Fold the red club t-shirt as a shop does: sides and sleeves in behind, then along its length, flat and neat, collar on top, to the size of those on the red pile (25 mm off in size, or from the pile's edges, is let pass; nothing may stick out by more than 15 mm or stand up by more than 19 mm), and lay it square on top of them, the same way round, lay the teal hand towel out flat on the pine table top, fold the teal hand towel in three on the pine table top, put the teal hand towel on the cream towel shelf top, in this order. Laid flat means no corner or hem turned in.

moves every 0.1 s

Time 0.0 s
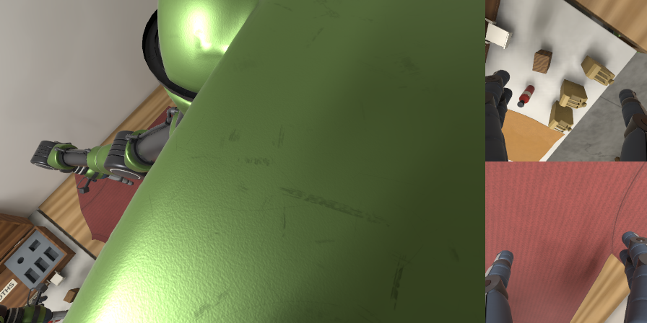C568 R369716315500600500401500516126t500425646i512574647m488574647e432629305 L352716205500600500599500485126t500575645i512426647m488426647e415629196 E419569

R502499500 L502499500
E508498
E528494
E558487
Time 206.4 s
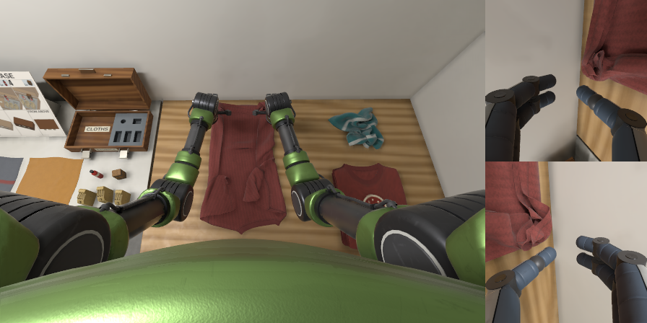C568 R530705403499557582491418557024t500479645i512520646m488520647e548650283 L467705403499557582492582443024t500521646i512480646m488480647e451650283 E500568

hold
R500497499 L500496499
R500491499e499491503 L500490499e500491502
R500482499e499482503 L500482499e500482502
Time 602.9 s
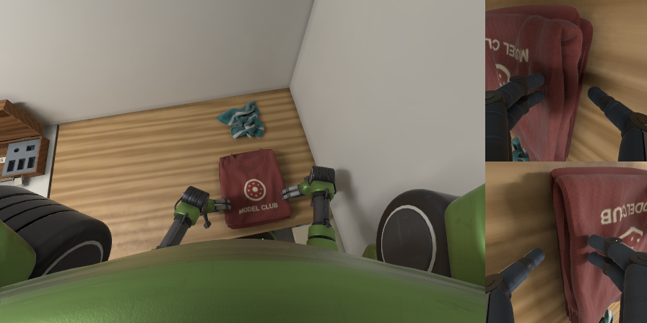C568 R552743309444582489419443486052t500465645i512534647m488534647e552655234 L478743295557582510420558483052t500535645i512466647m488466646e433650219 E500568

R496511499501499501500 L506511500
R497508499 L504509500
R499505499 L502505500
hold
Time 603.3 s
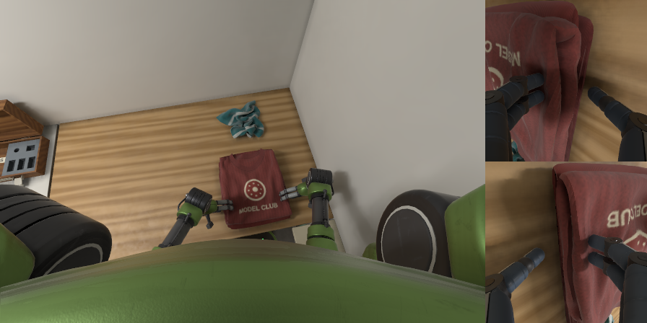C568 R551747309443582489420442484052t500465645i512534647m488534647e552655235 L480747295557582511420558484052t500535645i512466647m488466646e433651221 E500568

hold
hold
R498499499t500504500i500495500m500496500 L502499500t500496500i500504500m500504500
R496498499t500505500i500494500m500495500 L503498500t500495500i500505500m500505500
R496498499m500495500 L504498501i500505500
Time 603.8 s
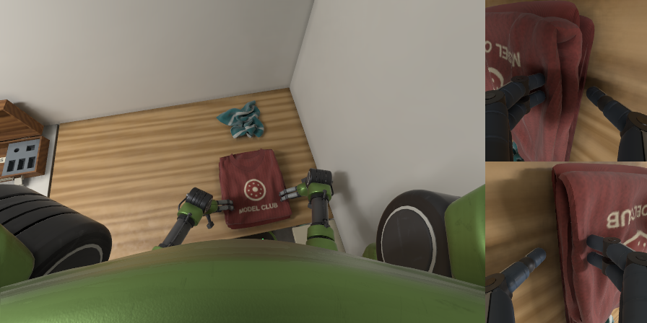C568 R550747309443582489420442484047t500468645i512531647m488532647e552655235 L480747295557582511420558484047t500532645i512468647m488468646e433651221 E500568

R496498499t500505500i500494500m500495500 L504498500t500496500i500505500m500505500
R497498499t500505500i500494500m500495500 L504498500t500496500i500505500m500505500
R497498499t500505500i500494500m500495500 L504498500t500496500i500505500
R497498499t500505500i500494500m500495500 L503498500t500496500i500505500m500504500
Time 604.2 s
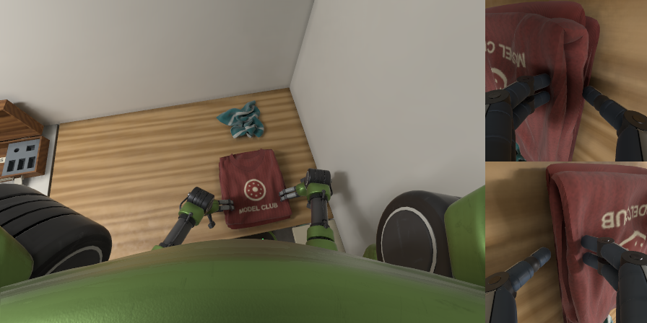C568 R549746308443582489420442484035t500473645i512525647m488526647e552655234 L482746296557582511420558484037t500528645i512474647m488474646e432651222 E500568

R497498499t500505500i500494499m500495500 L503498500t500496500i500505500m500504500
R497498499t500505500i500494499m500495500 L503497500t500496501i500505500m500504501
R497497499t500505500i500494500m500495500 L503497500t500496500i500506499m500504500
R496497499t500505500i500495500m500495500 L503497500t500495500i500506500m500505500
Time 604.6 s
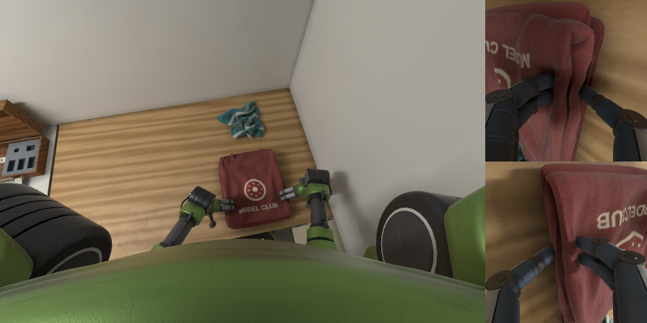C568 R548745308443582489420442484024t500479645i512519647m488521647e552655234 L483745296557582511420558484028t500523646i512479647m488478647e432651222 E500568

R496496499t500505500i500495500m500494500 L503497500t500494500i500505500m500505500
R496497498t500502500i500494500m500494500 L503496500i500505500m500505500
R496496498t500501500i500494500m500494500 L504496501t500499500i500506500m500505500
R496497498i500494500m500494500 L504496501t500499499i500506500m500505500
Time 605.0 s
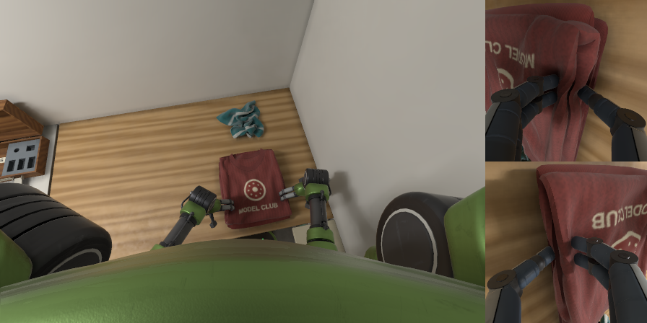C568 R547744308444582490419443484018t500479646i512513647m488515647e552655232 L483744296556582511420557484022t500523647i512484647m488483647e431651223 E500568

R496497499t500502499i500494499m500494499 L505497501i500506500m500505500
R496498499i500494499m500494499 L504498501i500506500m500505500
Ri500494500m500494500 L503499500i500507499m500506499
Ri500495500m500495500 L502499500i500507499m500506499
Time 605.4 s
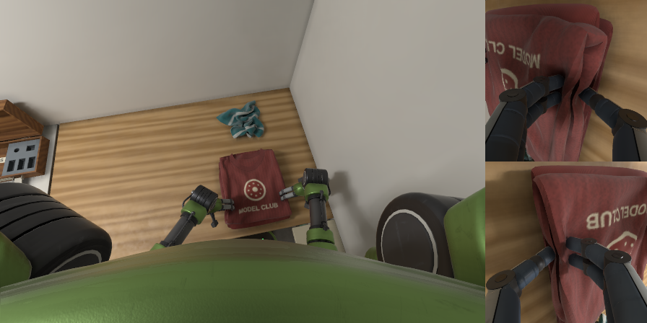C568 R546743308444582489419443484012t500479646i512507647m488508647e553654232 L485743296556582511420557484016t500523646i512490647m488489647e431651223 E500568

Rt500501500i500495500m500495500 Li500507499m500505500
Ri500494500m500494500 L501500500500501500500i500506499m500505500
R499500499m500494500 Li500507499m500505500
Rt500508498i500494497m500494497 Lm500506499
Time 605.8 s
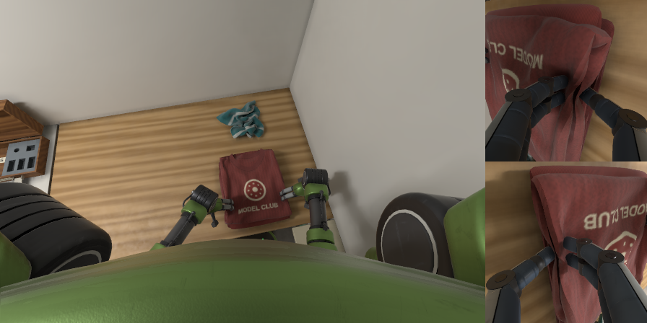C568 R546743308444582489420443484008t500478646i512504648m488504648e553654232 L485743296556582511420557485012t500523646i512495648m488493647e431652224 E500568

Rt500520492i500485491m500486492 Lm500506499
Rt500530486i500478487m500479488 Lt500493498i500506497m500505498
Rt500529485i500476486m500478487 Lt500482493i500514492m500513493
Lt500472487i500522488m500520489
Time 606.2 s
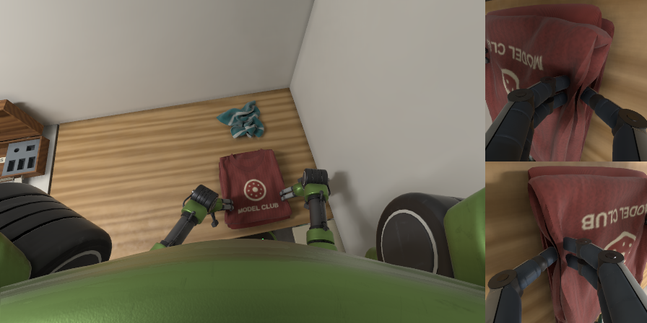C568 R546743308443582489420442484003t500482645i512503647m488503647e553654232 L485743296557582511420558485008t500522645i512497647m488496647e431652224 E500568

Ri500477486 Lt500470485i500524486m500522487
Lm500521488
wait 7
R500500500 L499500499
R500498499 L500498498
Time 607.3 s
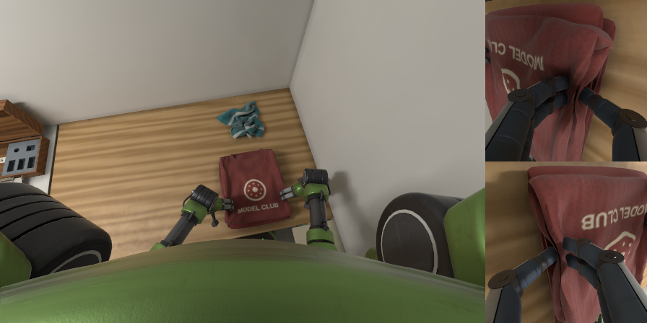C568 R545743308443582489420442484003t500483645i512503647m488503647e553654232 L485743296557582511420558485006t500520644i512497647m488497646e431652224 E500568

R500497499 L501497497
R501496498 L501496497
R500496497 L502496496
R500497496 L503497496
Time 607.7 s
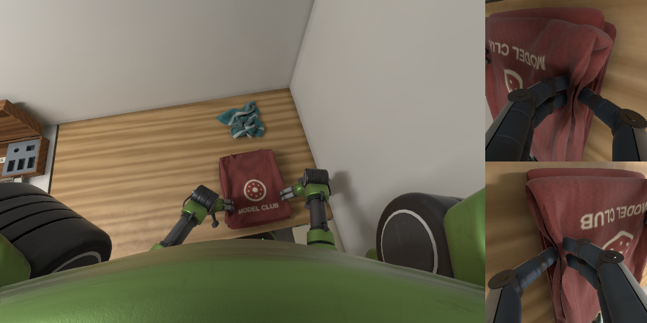C568 R545742307443582489420442484003t500483644i512502647m488503647e553654231 L486741295557582510420558485006t500520644i512497647m488497646e430651223 E500568

R499499496 L505498495
R499500496 L505500494
R499500495 L506500494
R499501495 L507501494
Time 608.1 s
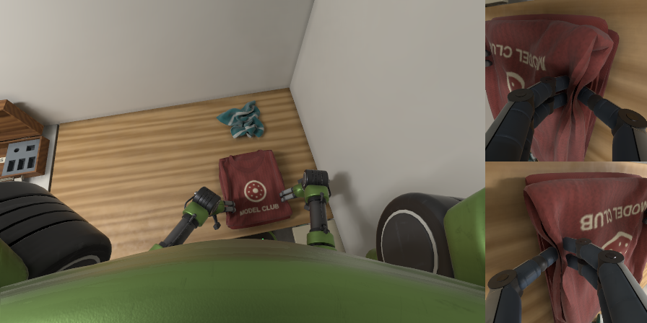C568 R545742306443582489420442484003t500483644i512502647m488503647e552654230 L487741294556582511420557485006t500520644i512497647m488497646e428651223 E500568

R498501495 L507501494
R498502496 L507501494
R499502496 L506501495
R499502496 L505501496
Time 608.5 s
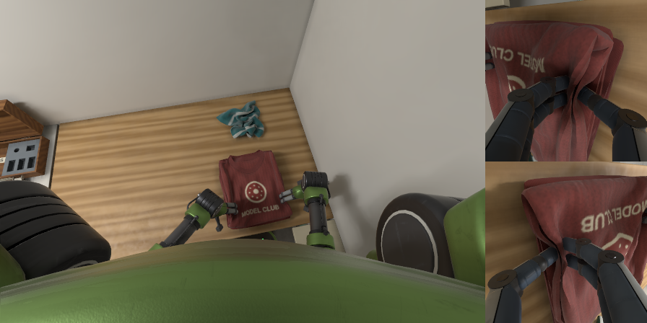C568 R545742305443582489420442484003t500483644i512502647m488503647e553654229 L490742292556582511420557485006t500520644i512497647m488497646e427651224 E500568

hold
Ri500477487
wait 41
R502501500 L498502499t500473487i500523487
R504503500t500520491i500487492m500487492 L496503498t500480492i500513492m500511493
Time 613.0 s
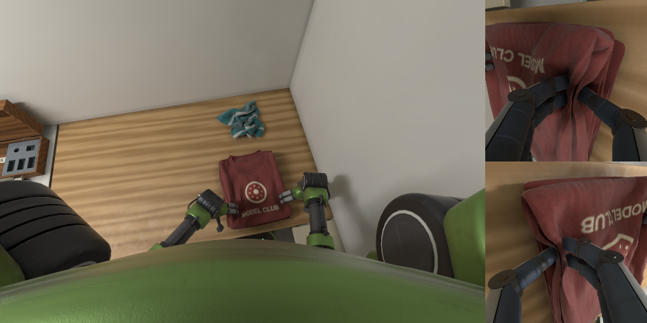C568 R545742304443582489420442484003t500483644i512502647m488503647e552654228 L490742292557582511420558485006t500520644i512497647m488497646e427651225 E500568

R505503500t500502498i500509499m500509499 L495504498t500497498i500492498m500491499
R504503500t500487501i500524500m500521500 L496503498t500510501i500476500m500475501
R504502500t500483501i500523500m500524500 L496502498t500514502i500476500m500475501
R504501501t500483501i500524500m500523500 L497501499t500515502i500476500m500477500
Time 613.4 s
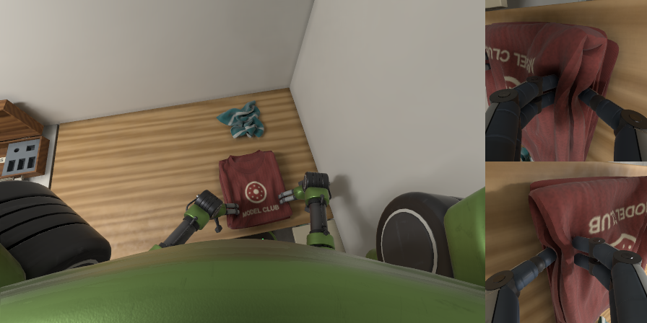C568 R546743304443582489420442484024t500478644i512520646m488520646e552654229 L489743291557582511420558485029t500524644i512479646m488478647e427651224 E500568

R504502500t500484502i500512500m500512500 L496502499t500513502i500489500m500490500
R503501501t500495501i500505500m500505500 L496502499t500513501i500496500m500497500
R503500501t500501500 L496502499t500513501
R503500501t500503500 L495502498t500514501m500501500
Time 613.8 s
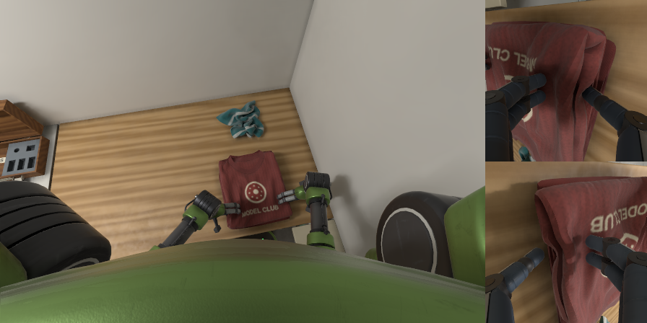C568 R547744305443582489420442484049t500465646i512531646m488531646e551654230 L487743291557582511420558485043t500528644i512468646m488468646e426651223 E500568

R503499501 L495502498t500514502
R503499500 L495502498t500514502
R503498500t500501500 L495502498t500514502
R503498500 L497499500t500497500
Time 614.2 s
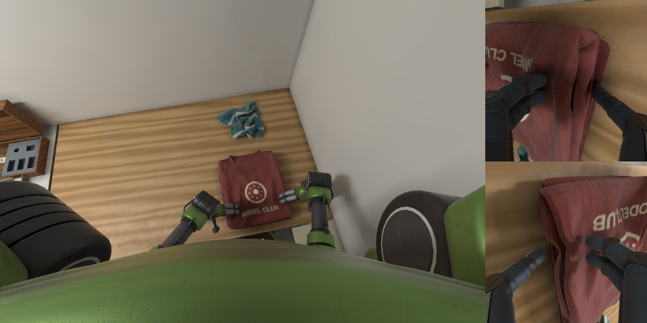C568 R549744305443582489420442484047t500467645i512531646m488531646e551654230 L486743291556582510420557485056t500542646i512468646m488468646e427650222 E500568

R503498500 L497497499t500492499
R503497500 L497496499t500491499
R502495500 L498495499
R501494500 L499495499
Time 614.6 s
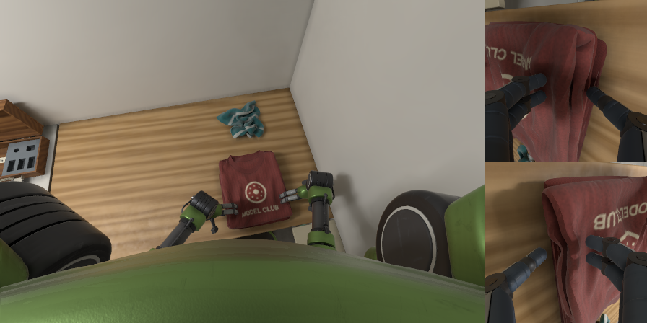C568 R549743305443582489420442484047t500468645i512531646m488531646e551654230 L485742291557582510420558485048t500533645i512468646m488468646e427650221 E500568

L500496499
hold
L500499500
hold
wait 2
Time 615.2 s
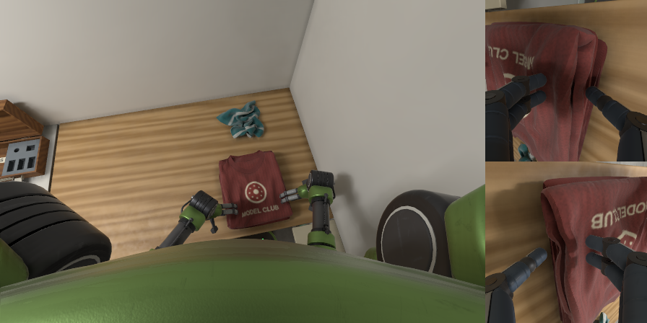C568 R550742305443582489420442484047t500468645i512531646m488531646e551654230 L485741291557582510420557485047t500533645i512468646m488468646e427650220 E500568

R502495504 L496495504
R503490509 L491491508
R503486518 L486487517
R502486525 L484487525
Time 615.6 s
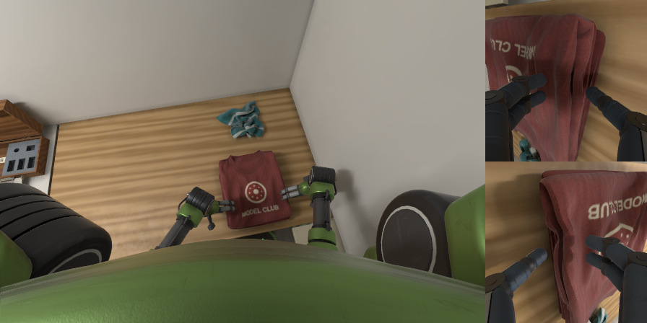C568 R550738309443582490420443484047t500468645i512531646m488531646e551654232 L482738294557582510420558485047t500533645i512468646m488468646e429650219 E500568

R499489532500500499500 L486490534
R496494537 L488494538500500501500
R493497539500500498500 L491498540500500502500
R491499540500500498500 L492499540500500503500
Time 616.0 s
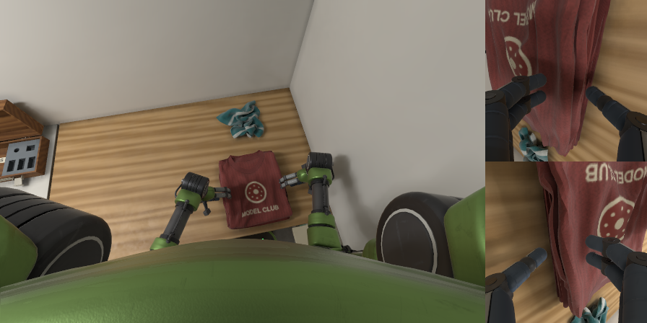C568 R549736322445583489419444484047t500468645i512531646m488531646e554656241 L477736308556582510419557485047t500533645i512468646m488468646e437653224 E500568

R491499540500500498500 L492499539500499503500
R491498540501500498500 L492499539500499503500
R491498539501500497500 L492499539500500503500
R490498539501500497500 L493499538499500503500
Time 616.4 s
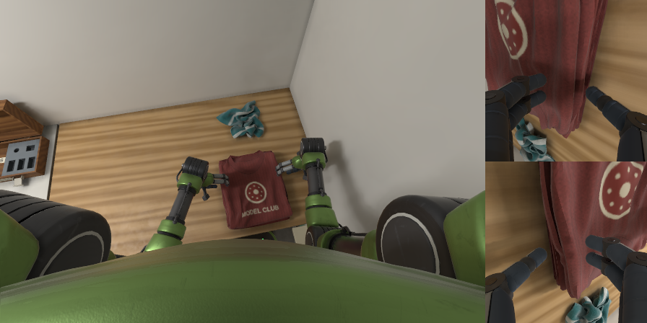C568 R546736336447584490417446484047t500468645i512531646m488531646e555656254 L475736322553584510417554484047t500533645i512468646m488468646e442655236 E500568

R490499539501500497500 L493499538499500504500
R490499538501500497500 L494499536
R491499532501500497500 L494499531500500503500
R493499524 L495499523
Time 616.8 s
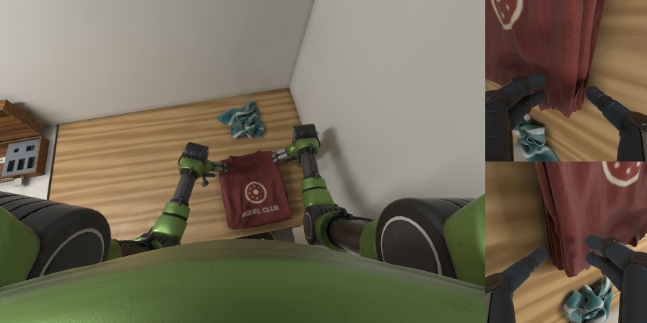C568 R542736349450586490415449484047t500468645i512531646m488531646e555655267 L472736334550586509416551484047t500533645i512468646m488468646e444656248 E500568

R496499513 L497499512
L499499504500500501500
hold
hold
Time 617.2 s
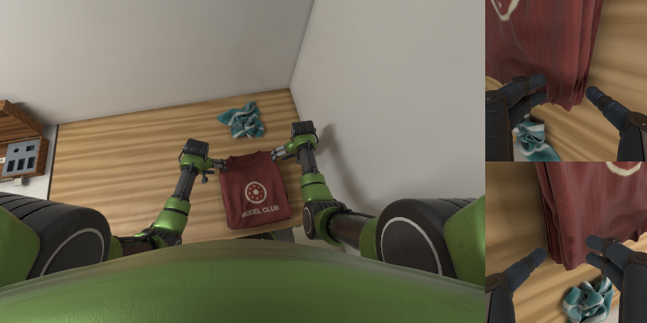C568 R542736351451586490415450483047t500468645i512531646m488531646e555654271 L472736336549587509415550484047t500533645i512468646m488468646e445656251 E500568

hold
R500503499 L500503500
R500506500 L500507500
R500511499 L500511499
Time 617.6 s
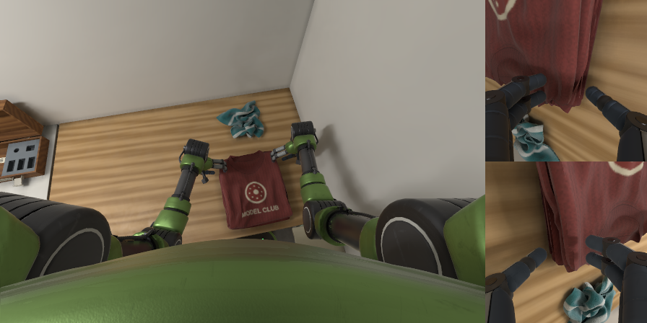C568 R542737351451586490415450483047t500468645i512531646m488531646e555654271 L472737336549587509415550484047t500533645i512468646m488468646e445656252 E500568

R500514499 L500514499
R500516498 L500516499
R500515499 L500516499
R500513500 L500514499
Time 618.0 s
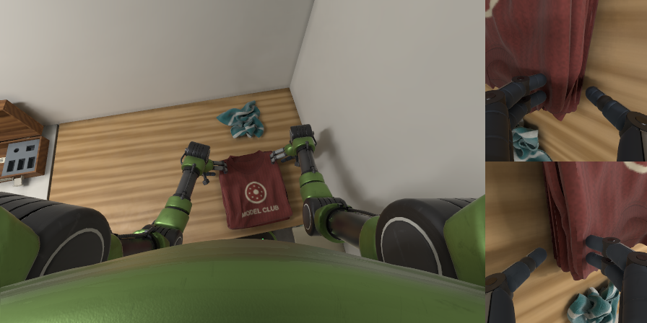C568 R542743351451586490415450483047t500468645i512531646m488531646e555654273 L472743336549587509415550484047t500533645i512468646m488468646e445656253 E500568

R500511500 L500511499
R500510499 L500509499
R500508499 L500508499
R500506499 L500506499
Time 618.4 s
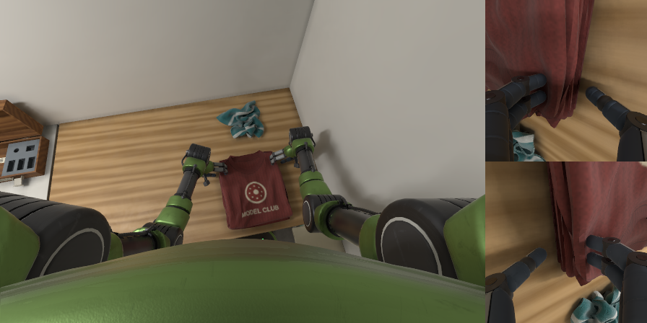C568 R542747351451586490415450483047t500468645i512531646m488531646e555653275 L472747336549587509415550484047t500533645i512468646m488468646e446656255 E500568

R500504499 L500504499
R500502500m500499500 L500502500
R499501501 L499501501
Ri500499501m500499501 L499500502
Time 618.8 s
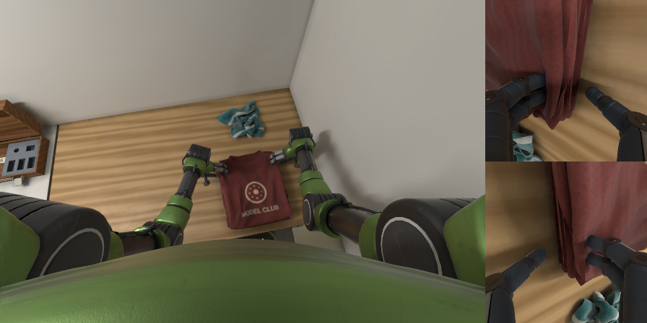C568 R542747352450586490415450483047t500468645i512532646m488532646e555653276 L472747337549587509415550484047t500533645i512468646m488468646e446656256 E500568

R499500502 L499499503i500501500
R499500502 L499499503
R499500503 L499500504
R499501503i500498500 L499500505
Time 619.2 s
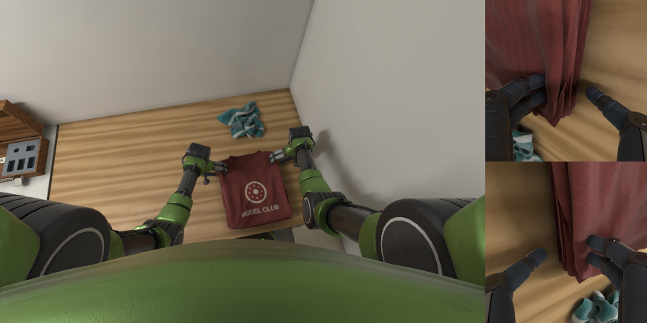C568 R541747353450586490415449483047t500468645i512532647m488532647e555652277 L471747338549587509415550484047t500533645i512469646m488468646e446656257 E500568

R499500503 L499500505
R498500503 L499499505m500501500
R498500503m500498499 L500499505
R499500503i500497499 L500499504
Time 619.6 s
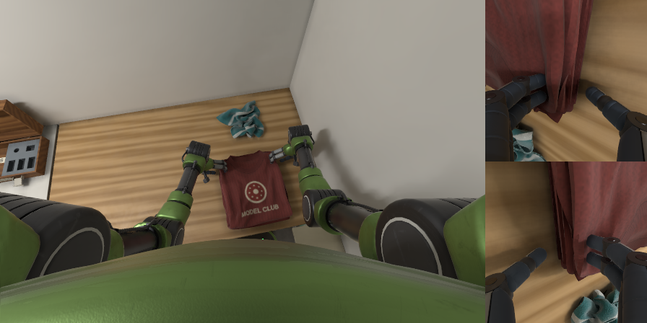C568 R541747354450586490415450483047t500468645i512532647m488531647e555652279 L471747340549587509415550484047t500533645i512469646m488469646e446656259 E500568

R499500503 L500500503
Li500501501
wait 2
Rm500501500
Ri500498500
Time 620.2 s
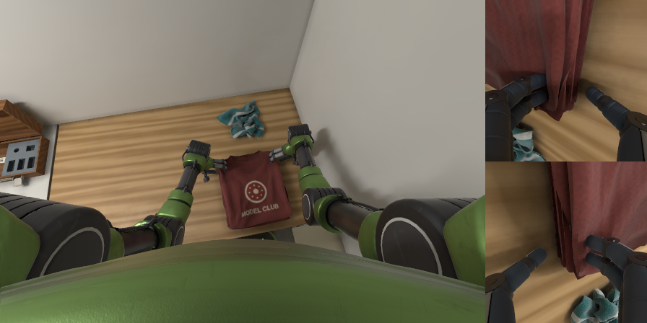C568 R541747355451586490415450483046t500468645i512531646m488531646e555652280 L471747341549587509415550484046t500533645i512469647m488469646e446656260 E500568

hold
Li500500499
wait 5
Rm500500501
hold
Li500499500
hold
hold
hold
Ri500498501
hold
Rm500500499
Ri500498500
Li500501500
hold
hold
Ri500499499
hold
Li500500501
Lm500500501
Rm500499501
hold
hold
hold
Lm500500499
Li500500499
Ri500498500
Li500500499
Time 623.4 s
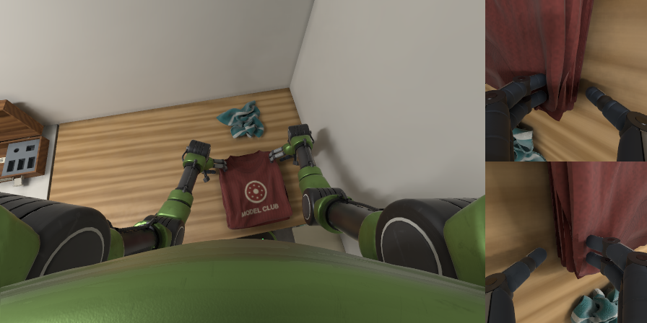C568 R541747354451586490415450483046t500468645i512531646m488531646e555652279 L471747340549587509415550484047t500533645i512469646m488469646e446656260 E500568

Rm500500499
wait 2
R500501499 L500501499
R500502499
R500503499 L500503500
R500503500 L500503500i500501501
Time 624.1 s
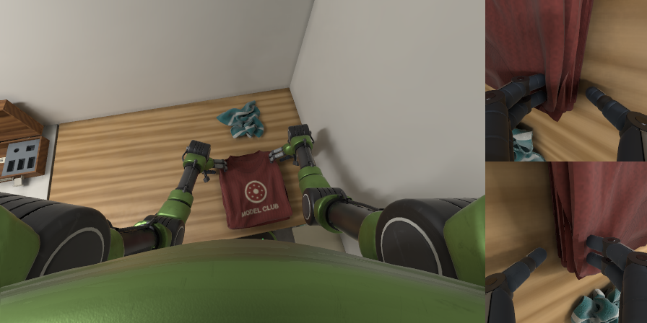C568 R541748355450586490415450483047t500468645i512531646m488531646e555652280 L471748341549587509415550484047t500533645i512469646m488469646e446656260 E500568

R500503500 L499504500
R500503500
Rm500499501 L500503501
R499503501 L500502502
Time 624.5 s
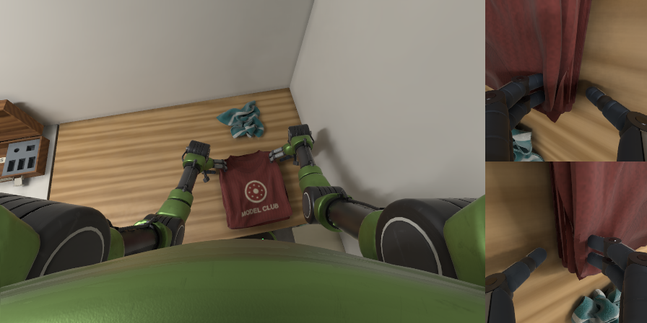C568 R541748355450586490416449483048t500468645i512533646m488532646e555651281 L471748341550586509415550484048t500533645i512468647m488468646e446656261 E500568

L500502503
R499503502i500496500m500498500 L500502504i500503500m500502500
R498502503i500495501 L500502505
R498502504 L499502506
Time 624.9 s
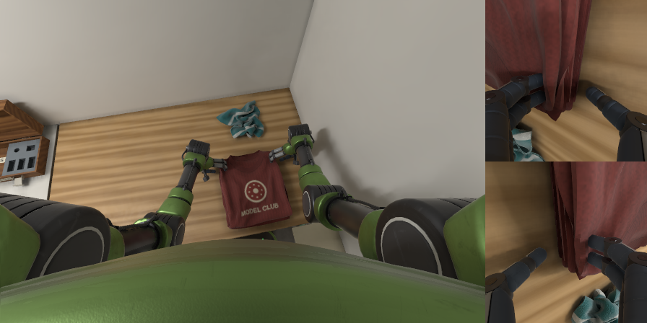C568 R541748356450586490416449483048t500468645i512533647m488532647e555651282 L471748342550586509415551484047t500533645i512467647m488468646e446656263 E500568

R498502505m500497500 L499502506i500504500
R498503505i500494500 L499502506
L499501505
R498502503 L499501505i500505499
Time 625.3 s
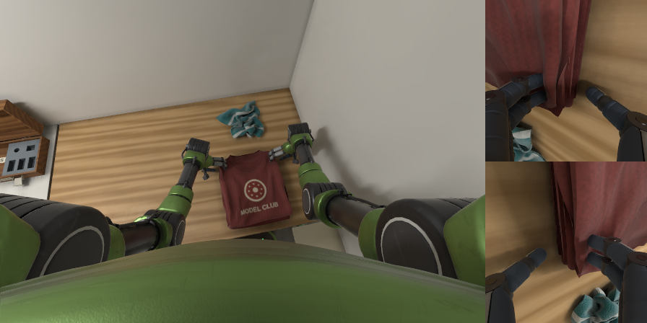C568 R541748357450586490416449483048t500468645i512533647m488532647e555650284 L470749344550586509415551484047t500533645i512467647m488469646e447655265 E500568

Ri500493499m500497500
R499502502 Li500505499
Ri500493499 Li500505500m500501501
Ri500492499
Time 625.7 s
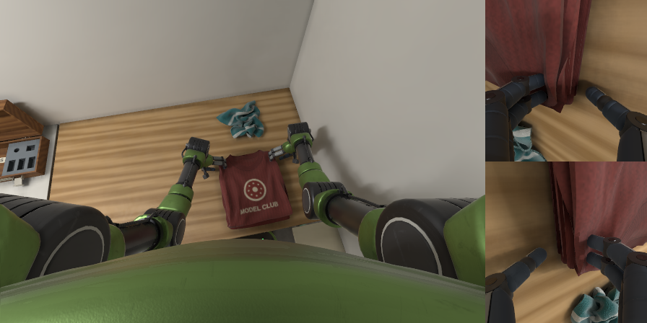C568 R541748357450586490416449483047t500468645i512532647m488531647e555650284 L470748345550586509415551484047t500533645i512468647m488469647e447655265 E500568

Li500505500
Lm500501500
hold
Ri500492499
Rm500497499
Li500506499
Ri500491499
R500501501 L500500500m500500499
R500496501 L500495500
R500489500m500498500 L500488499
R500481500 L500479499i500504500
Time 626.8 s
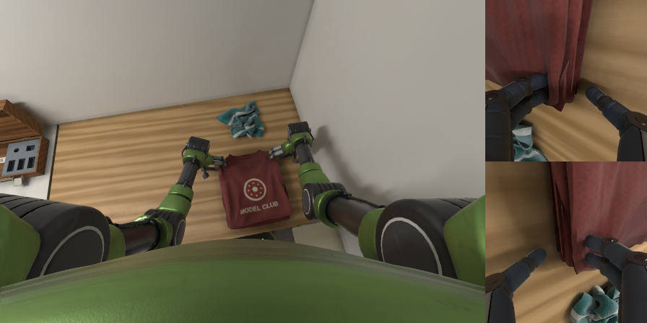C568 R541747357450586490415449483044t500468645i512528647m488529646e555651282 L470747344549586509415550484045t500533645i512472646m488469646e447655264 E500568

R500473498i500495499m500501500 L500472498i500501500
R500468498500500499500i500500499 L499468497i500497500
R500467496500500498500i500505500m500502500 L497468496500500501500i500496500
R501468497501500497500i500507501 L495468495
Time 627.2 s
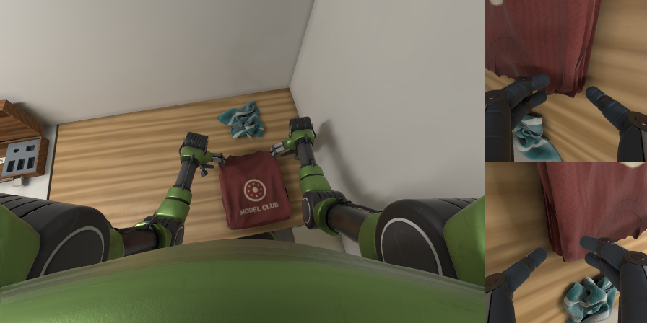C568 R541737357452587491415451483043t500468645i512525645m488530646e554653277 L470737344549587509415550484045t500533645i512471646m488469646e446656259 E500568

R502470497501500496500 L492470495500500502500
R502470497501500495500 L490471494500500502500
R503470496501500494500 L489471493499500503500
R503470495501500494500 L488472491499500503500
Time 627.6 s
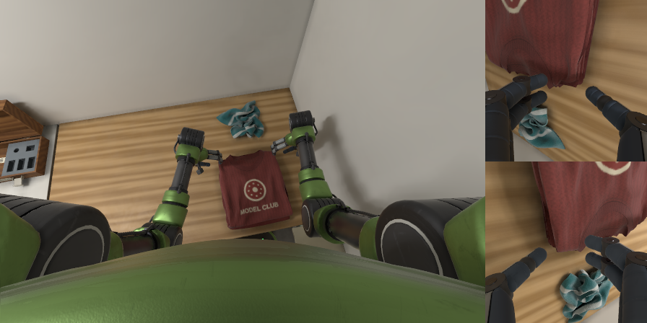C568 R542726356457590492412456483046t500468645i512531646m488531646e554654272 L467726342546588509413547483046t500533645i512470646m488469646e445656254 E500568

R503472495501500494500 L488473492499500503500
R503477495500500495500 L490478492
R502483497500500497500 L493483494500500502500
R501490498500500498500 L496491496
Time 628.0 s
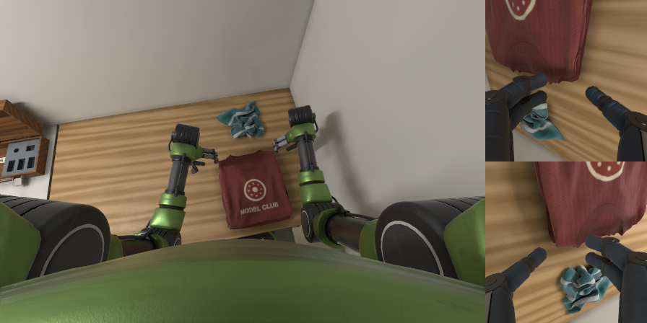C568 R543718355463592493409462483046t500468645i512531647m488531646e554654269 L463718340544590508412545483046t500533645i512470646m488469646e445656252 E500568

L498496499
hold
hold
R499500501501500500500 L501500500500496500500
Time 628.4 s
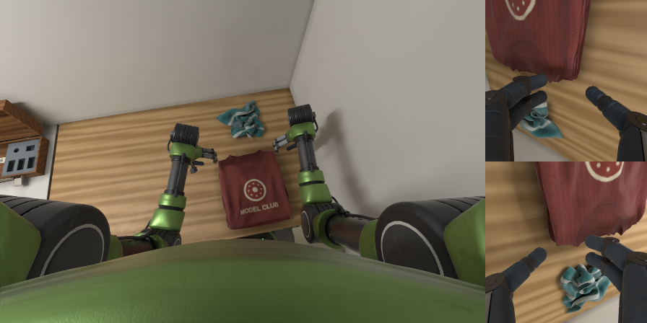C568 R543717354463593493409463483046t500468645i512531647m488531646e554654269 L463717339543590509412544483046t500533645i512470646m488469646e445656251 E500568

R499500502t500508498i500494499m500495499 L502500502500492501500t500492498i500505499m500505499
R497500505503499499500t500503500i500497500m500497500 L503501504500486502500t500497500i500502500m500503500
R496500506504499498500t500508498i500493499m500494499 L503501506500482503500t500492498i500506499m500506499
R496500507504499498500t500516495i500487497m500487497 L504501507500479502500t500484495i500513497m500513497
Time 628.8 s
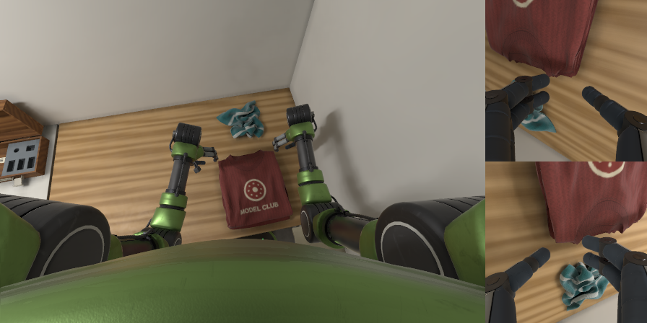C568 R542717356464593495409464481037t500473645i512527646m488527646e553654269 L463717341539591514414542471037t500527644i512473646m488473646e445656252 E500568

R496501507504500498500t500498501i500501501m500501501 L504501507501479502500t500497500i500502500m500502500
R496501508504500498500i500505501 L504502506501478501500t500507503i500496502m500496502
R495501508505499498500 L504502506501478501500
R495500508505499498500t500496501 L504501507501478500500
